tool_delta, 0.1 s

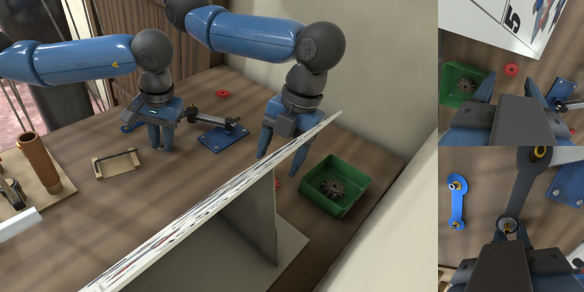R -105 444 480, 0 100 0, 96 0 -27, 23. L 143 389 387, -10 99 -13, -81 0 59, 64. Base. Camera 1276, 4 68 73, 100 -6 0

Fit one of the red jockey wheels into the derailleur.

R500500502500500500477 L513501502497503518500 B500500500
